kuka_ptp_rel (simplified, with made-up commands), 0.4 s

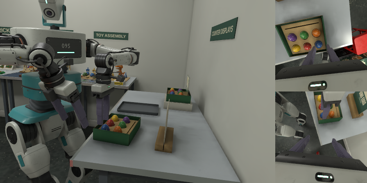R joints 86 64 -86 111 106 -73 -44, 422 -192 921, 0 42 -91, 100 0 0, 100. L joints 85 8 -90 91 85 -90 98, 419 -30 870, 1 0 -100, 27 -96 0, 48. Torso joints 336. Base. Camera 949 -637 1200, -50 83 -24, 85 52 5

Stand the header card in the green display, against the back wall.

R: PTP_REL {A1 -0.29, A2 -6.28, A3 0.51, A4 -3.64, A5 -0.09, A6 -0.59, A7 -1.21}
L: PTP_REL {A1 -0.28, A2 4.82, A3 0.33, A4 4.00, A5 -0.14, A6 -0.50, A7 2.99}
SET_base({forward 0.0, left 0.0, turn_left -4.16})
